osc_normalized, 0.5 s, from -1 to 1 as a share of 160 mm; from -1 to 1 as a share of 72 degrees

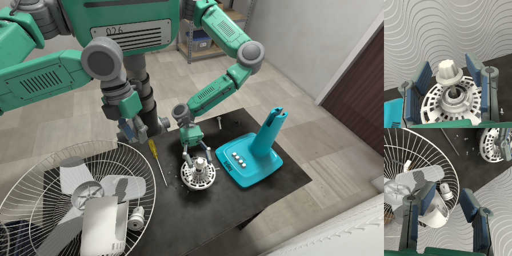R 494 -135 239, 24 8 -97, 78 58 24, 36. L 597 24 139, 98 -22 0, -22 -98 -1, 51. Base. Camera 839 -173 649, -56 36 -75, 48 88 6

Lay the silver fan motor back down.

[-0.008, -0.031, 0.006, -0.001, -0.005, 0.015, 0.37, 0.002, -0.003, 0.007, 0.002, 0.002, 0.000, 0.82, 0.000, 0.000, 0.000]
